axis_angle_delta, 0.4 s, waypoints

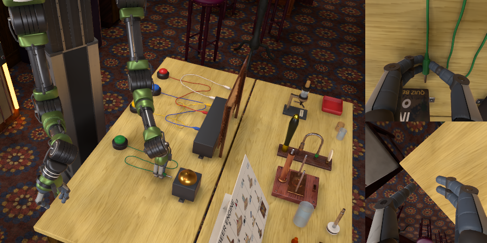R 503 -399 121, 0 0 -100, 0 100 0, 40, tips 0 -29 145, 12 28 147, -12 28 147. L 549 67 16, 0 0 -100, -48 88 0, 9, tips 0 13 144, 12 -13 146, -12 -12 146. Base. Camera 1408 -619 1277, -56 51 -65, 63 77 7

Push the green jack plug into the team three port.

right position: 0.0 0.0 0.0; gripper: 4.0; thumb: 0.0 0.0 0.0; index: 0.0 0.0 0.0; middle: 0.0 0.0 0.0
left position: 0.0 0.1 0.6; rotation: -0.41 -0.85 -0.34 1.5; gripper: 0.0; thumb: 0.0 -3.0 -1.8; index: 0.0 2.6 -1.3; middle: 0.0 2.6 -1.3
base: 0.0 0.0 0.0
